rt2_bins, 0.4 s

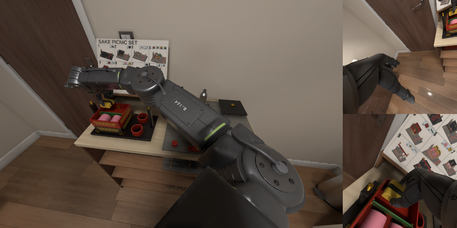R 719 -133 965, 6 6 -100, 65 -76 0, 27, tips 13 12 105, 12 66 105, 5 38 53, -8 36 47, -18 35 43. L 429 343 1162, 0 0 -100, -100 0 0, 81, tips 13 10 103, 18 -89 104, 3 -90 105, -11 -90 102, -24 -88 86. Base. Head -42 43. Camera 115 -55 1331, 54 -50 -68, -67 -74 0

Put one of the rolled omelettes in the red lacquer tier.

0 128 127 113 127 129 135 217 128 128 128 128 128 128 128 128 128 128 128 128 128 128 128 128 128 128 128 128 128 0 128 128 128 128 128 128 128 128 128 128 128 128 128 128 128 128 128 128 128 128
